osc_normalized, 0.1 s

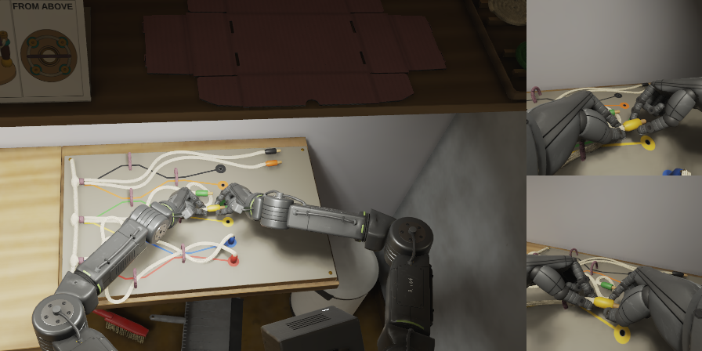R 616 -28 52, 11 58 -81, 98 -19 0, 5, tips 11 27 104, 13 51 105, 6 37 56, -8 35 50, -18 34 45. L 621 11 48, -10 -72 -69, -99 13 0, 0, tips 13 -30 106, 14 -43 105, 5 -36 61, -8 -34 54, -18 -33 49. Base. Camera -134 275 1385, 50 -27 -82, -28 -95 14

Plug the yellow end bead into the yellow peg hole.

[0.000, 0.000, 0.000, 0.000, 0.000, 0.000, 1.00, 0.000, 0.000, 0.000, 0.000, 0.000, 0.000, 0.000, 0.000, 0.000, 0.000, 0.000, 0.000, 0.000, 0.000, 0.000, 0.000, 0.000, 0.000, 0.000, 0.000, 0.000, 1.00, 0.000, 0.000, 0.000, 0.000, 0.000, 0.000, 0.000, 0.000, -0.015, 0.000, 0.000, -0.014, -0.002, 0.000, -0.009, 0.000, 0.000, 0.000]
